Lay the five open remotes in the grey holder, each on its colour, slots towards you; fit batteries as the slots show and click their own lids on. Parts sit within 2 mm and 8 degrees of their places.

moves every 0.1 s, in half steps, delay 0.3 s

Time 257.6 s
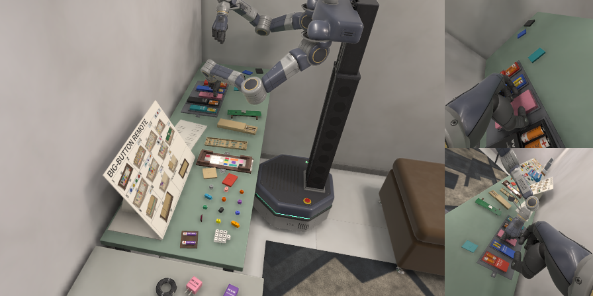C538 R508655678500600500482500402008t517531607i518563608m506544574r490540566l479539560e568646728 L503711643500600504482504402018t517477607i517431608m506457575r490460565l478461559e543658556

L576494569500498500500t499504500e492502527
L578502569500496500500e491504533
L573510564e492508537
L564520557500498500500e496510538
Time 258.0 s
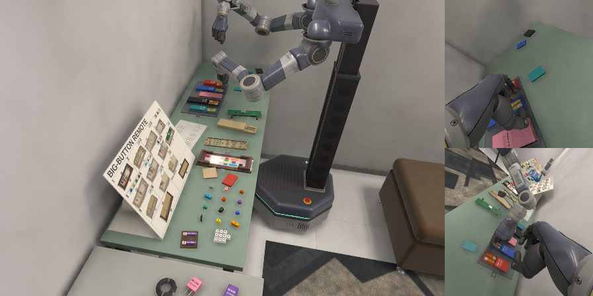C538 R508655678500600500482500402008t517531607i518563608m506544574r490540566l479539560e568646728 L518707657500600502484502401024t516480606i516426608m506457575r490459566l478461559e541657559

L548526542
L529528523
L513522508
hold
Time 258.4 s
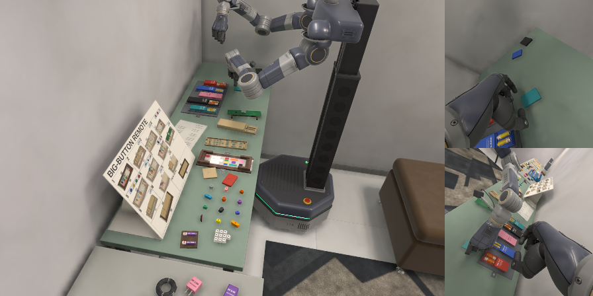C538 R508655678500600499482500402008t517531607i518563608m506544574r490540566l479539560e568646728 L533711670501600502485502401024t516480607i516426608m506457575r490459566l478461559e540658567

hold
hold
hold
L502514500
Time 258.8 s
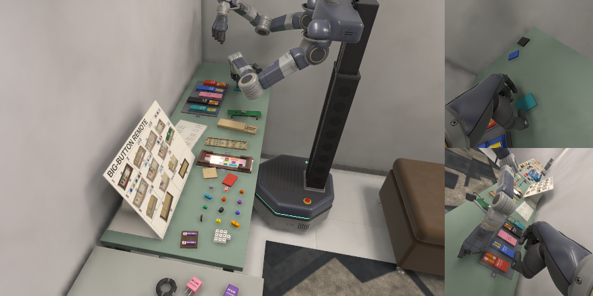C538 R508655678500600500482500402008t517531607i518563608m506544574r490540566l479539560e568646728 L533713670501600502485502401024t516480607i516426608m506457575r490459566l478461559e541660568

L500528500
L500532498
L502526498t501496500i501505500
L502516498t501495500
Li501505500
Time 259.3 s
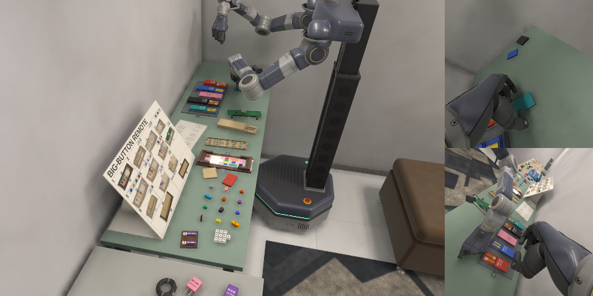C538 R508655678500600500482500402008t517531607i518563608m506544574r490540566l479539560e568646728 L533718670501600502485502401024t516480607i516426608m506457575r490459566l478461559e543662568

Lt500497500i500505500
Lt500501499i500502499m500500499
Lt500499499i501503498m500500497r500500498l501500498
Li501503498r500500497
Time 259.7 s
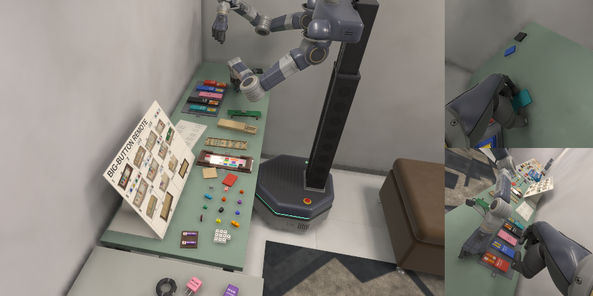C538 R508655678500600500482500402008t517531607i518563608m506544574r490540566l479539560e568646728 L533720670501600502485502401018t517477607i517430608m506457575r490459566l478461559e543663568

L502500500t500496499i500503499m500500497l501500497
Li500504499m500500497r500500497
Lm500500497r500500497l500500498
Lm500500497l500499498
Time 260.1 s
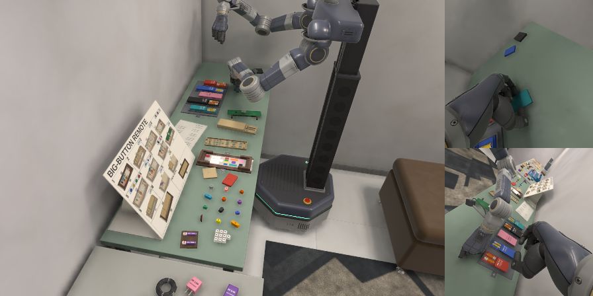C538 R508655678500600500482500402008t517531607i518563608m506544574r490540566l479539560e568646728 L533720670501600502485502401018t517477607i517431608m506457572r490460563l479461557e543663569

L502494498m500500497r500499498
L502482498
L500466498e486480496
L494448487
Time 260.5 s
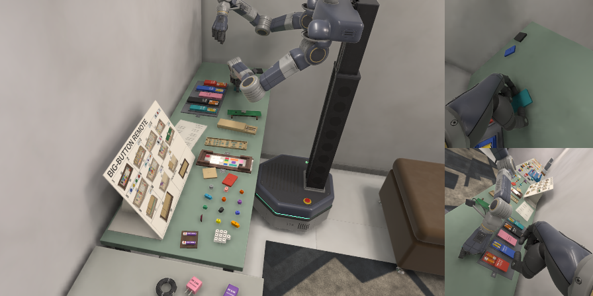C538 R508655678500600500482500402008t517531607i518563608m506544574r490540566l479539560e568646728 L533720670501600502485502401018t517477607i517431608m506457568r490459560l479460555e543663568

L484440471
L470450443
L456466418498502500500
L449478409e515488440
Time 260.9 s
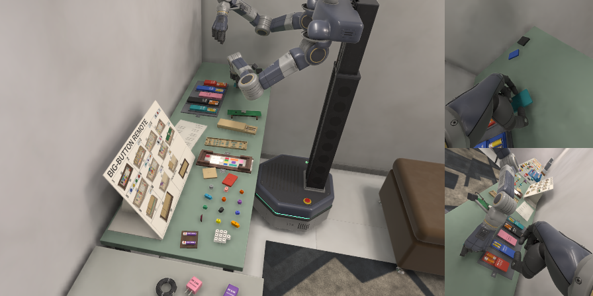C538 R508655678500600499482500402008t517531607i518563608m506544574r490540566l479539560e568646728 L531710667500600502485502401018t517477607i517431608m506457567r491459560l479460554e541659565

L448488407e519490442
L448494407e522494449
L448496407498502500500e521496457
L448500407e520496463
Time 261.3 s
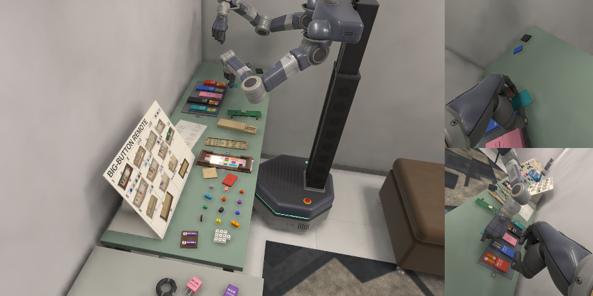C538 R508655678500600499482500402008t517531607i518563608m506544574r490540566l479539560e568646728 L520705648500600502485502401018t517477607i517431608m506457567r491459560l479460554e544656552

L450504407e517496468
L449508409500502500500e514496476
L449512411e509496483
L454520420e505496491
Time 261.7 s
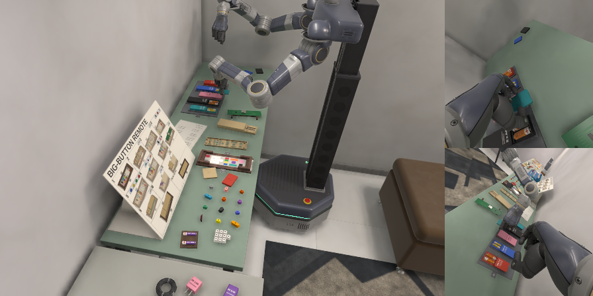C538 R508655678500600500482500402008t517531607i518563608m506544574r490540566l479539560e568646728 L507705625500600502484502401018t517477607i517431608m506457567r491459560l479460554e549656542

L462524431
L477526454
L490526476
L497516491
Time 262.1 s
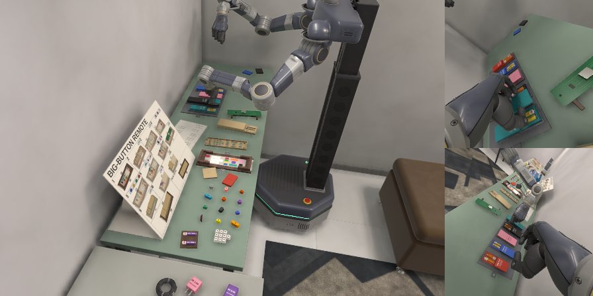C538 R508655678500600500482500402008t517531607i518563608m506544574r490540566l479539560e568646728 L497709610501600502483502401018t517477607i517431608m506457567r491459560l479460554e552655539

hold
hold
hold
hold
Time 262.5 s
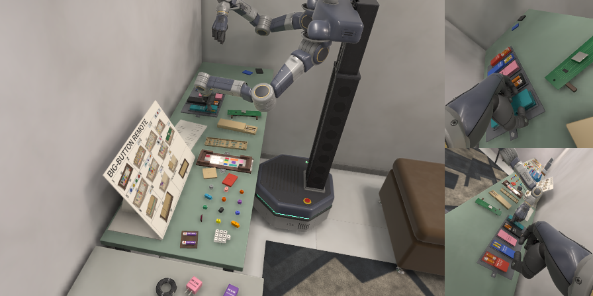C538 R508655678500600500482500402008t517531607i518563608m506544574r490540566l479539560e568646728 L496713607501600502483502401018t517477607i517431608m506457567r491459560l479460554e552657540

L502506502497502495500
L502512502496504489500
L502510502
L502508500
L500506500
L498504500
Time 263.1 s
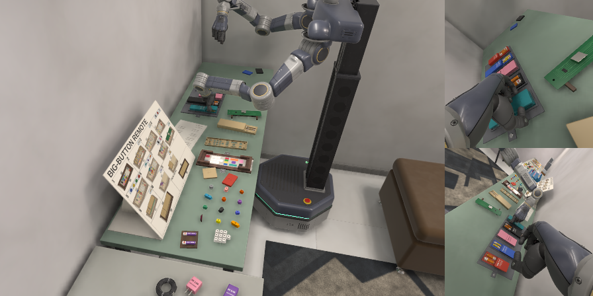C538 R508655678500600500482500402008t517531607i518563608m506544574r490540566l479539560e568646728 L496715607505600500481501402018t517477607i517431608m506457567r491459560l479460554e550656542

L500502500
Lt500498499i501503499m500499500l500500499
L504500501t500499500i500501500m500499500l500500499
L504502501t500501500i500499500m500501500l500500501
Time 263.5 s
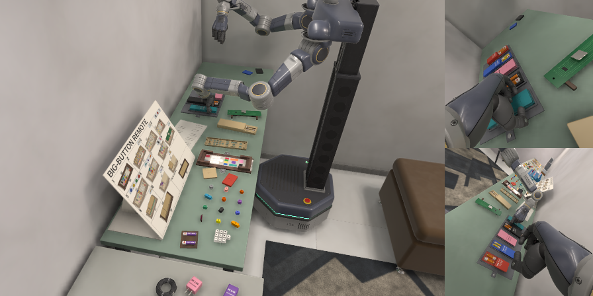C538 R508655678500600500482500402008t517531607i518563608m506544574r490540566l479539560e568646728 L495716607505600500481501402018t517477607i517431608m506457567r491459560l479460554e549657543

Lt500503500i500498500m500501500l500500501
Lt499504500i499496500
hold
Li500497500m500500503r500500502l500500501
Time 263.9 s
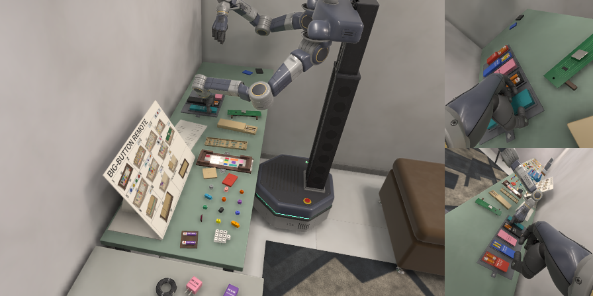C538 R508655678500600500482500402008t517531607i518563608m506544574r490540566l479539560e568646728 L496716607505600500481501402019t517478607i517430608m506457567r491459560l479460555e550657543

Li500499500m500500505l501501503
Lm500500506
Lr499500502l501501503
Lt500499500m500499503l500500502
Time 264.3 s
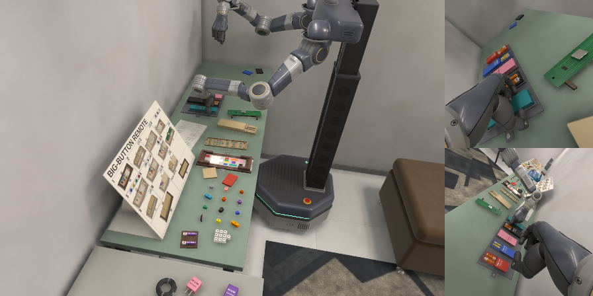C538 R508655678500600500482500402008t517531607i518563608m506544574r490540566l479539560e568646728 L496717607505600500481501402024t516481607i517426608m506457568r491459561l478460555e550657543

L502494500r500500502l500500502
L502490500502500500500r500500502
L502488498503500505500r500500502
L502490498503498507500t501497500i501504500r500501502
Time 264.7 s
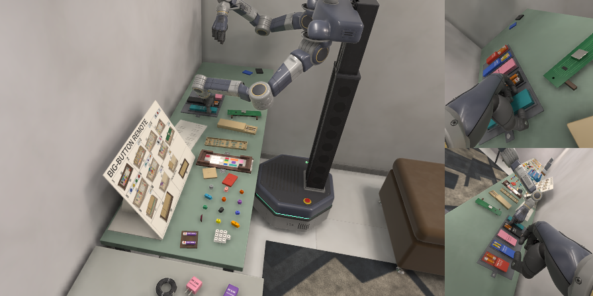C538 R508655678500600500482500402008t517531607i518563608m506544574r490540566l479539560e568646728 L496716607505600500481501402024t516481607i517426608m506456574r490459563l479461559e550657543

L502492498503498507500t501489500i501512500
L502494500503500505500t501489500
Lt500499499i500501499
Lt500499499i500500499m500500497r500500497l500500498
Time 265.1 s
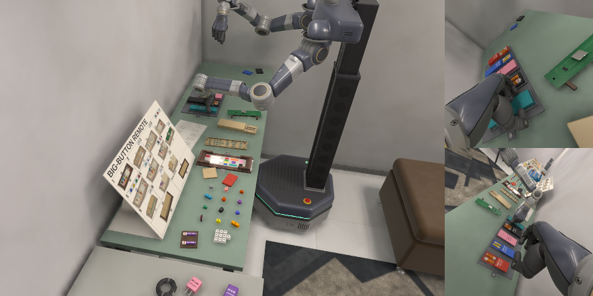C538 R508655678500600500482500402008t517531607i518563608m506544574r490540566l479539560e568646728 L495714607502600502482502402019t517477607i517430608m506456574r490460566l479461559e551657541

L502500500i500502500m499500500r500500501l500500501
L502502500t500502500i500502500r500500501l500500501
Lt500500499i500505499m500500499r500500499l500500499
L502502500t501497500i500501500m500500501r500500501l501500500
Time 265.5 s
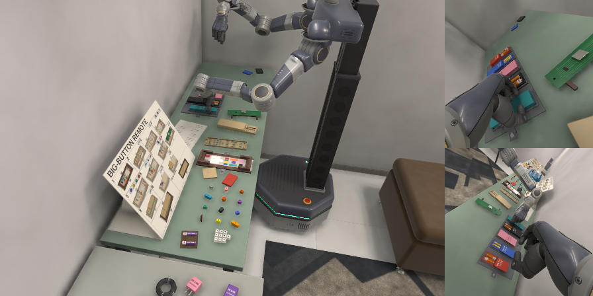C538 R508655678500600500482500402008t517531607i518563608m506544574r490540566l479539560e568646728 L495714607501600503482503402012t517473606i517434607m506456573r490460565l479461559e552658541

L502504500t500497499i500502499m501500500r500500499l500500499
L502506500t500498501i500501501m500500502r500500501l500500501
L504514501t500501500i500501500e498500502
L504522501t500498499i500503499m500500498r500500498l500500499
